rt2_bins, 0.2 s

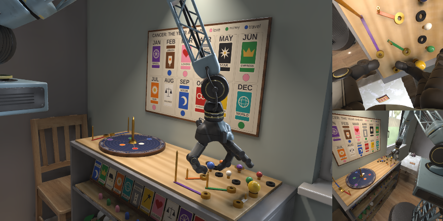R 536 -461 980, 11 -1 -99, 82 -56 9, 38, tips 0 -32 157, 30 125 157, 0 29 160, -30 125 157. Camera -181 -782 1301, 80 58 -16, 59 -80 5

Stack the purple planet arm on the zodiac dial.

0 120 132 115 123 130 119 189 128 122 130 128 128 129 128 128 128 128 129 129
